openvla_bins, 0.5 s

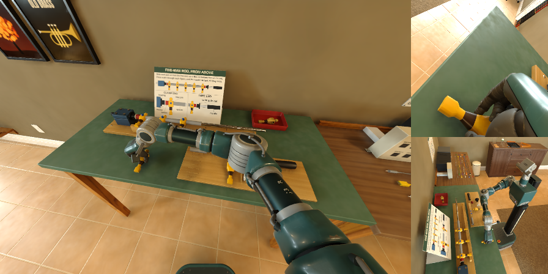R -289 103 618, 1 65 76, -99 -10 10, 12, tips 15 26 124, 15 62 125, 7 43 71, -10 40 63, -21 40 57. Base. Head 0 44. Camera 530, 0 -72 -70

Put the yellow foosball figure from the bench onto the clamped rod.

169 94 98 126 129 129 0 128 130 127 129 126 126 128 128 124 128 128 125 128 128 126 128 128 128 128 128
